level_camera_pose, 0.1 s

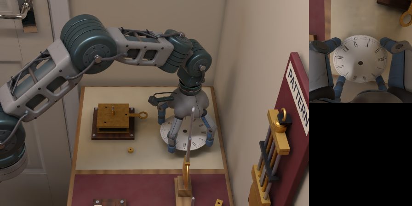R 115 977 899, 0 100 0, 51 0 86, 131, tips 0 -75 158, 75 0 158, 0 76 158, -75 0 158. Camera 1768, 2 70 72, 100 -3 0
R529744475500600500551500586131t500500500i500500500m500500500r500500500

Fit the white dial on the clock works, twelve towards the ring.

R525733476500600500562500578116t500515501i475500501m500475501r525500501
